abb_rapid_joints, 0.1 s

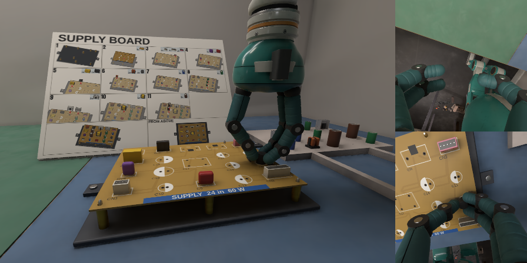R joints 114 72 -83 126 -85 80 1, 414 -158 51, 0 0 -100, -20 -98 0, 4, tips 0 -10 146, 12 10 146, -12 10 147. L joints 85 131 -32 141 -49 88 -30, 272 326 202, 0 1 -100, 28 -96 -1, 43, tips 0 31 130, 12 -29 130, -12 -29 131. Torso joints 377. Base. Head -11 15. Camera 186 -18 149, 95 -19 -26, -19 -98 0
T_ROB_R: MoveAbsJ [114.2,71.5,-82.5,126.3,-84.6,80.2,1.0], vmax, fine, tool0;
T_ROB_R: g_MoveTo 3.5;
T_ROB_R: Set_thumb [0.0,-10.4,145.7];
T_ROB_R: Set_index [11.5,10.4,146.3];
T_ROB_R: Set_middle [-11.5,10.0,146.9];
T_ROB_L: MoveAbsJ [85.1,130.7,-32.0,140.7,-48.7,87.9,-30.1], vmax, fine, tool0;
T_ROB_L: g_MoveTo 43.2;
T_ROB_L: Set_thumb [0.0,31.0,129.8];
T_ROB_L: Set_index [11.5,-29.3,130.5];
T_ROB_L: Set_middle [-11.5,-29.4,130.5];
Set_torso [377.4];
Set_base [0.0,0.0,0.0];
Set_head [-11.2,15.1];

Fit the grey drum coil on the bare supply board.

T_ROB_R: MoveAbsJ [114.1,71.6,-82.5,126.3,-84.7,80.2,1.0], vmax, fine, tool0;
T_ROB_R: g_MoveTo 2.4;
T_ROB_R: Set_thumb [0.0,-11.0,145.7];
T_ROB_R: Set_index [11.5,10.9,146.3];
T_ROB_R: Set_middle [-11.5,10.4,146.8];
T_ROB_L: g_MoveTo 43.1;
T_ROB_L: Set_thumb [0.0,30.9,129.8];
T_ROB_L: Set_index [11.5,-28.9,130.4];
T_ROB_L: Set_middle [-11.5,-29.1,130.8];
Set_head [-11.4,15.2];
